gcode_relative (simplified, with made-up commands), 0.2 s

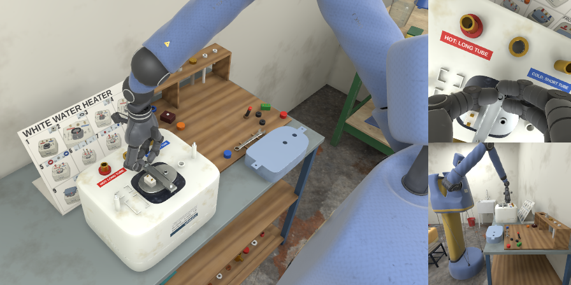R 678 96 239, 1 1 -100, 39 -92 0, 1, tips 0 -13 159, 15 6 158, -15 15 161. Base. Camera -12 527 1113, 50 -52 -70, -67 -74 7

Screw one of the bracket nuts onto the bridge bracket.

G91 G1 X0.7 Y-2.1 Z0.2 A0.0 B0.0 C-21.7 S0.0
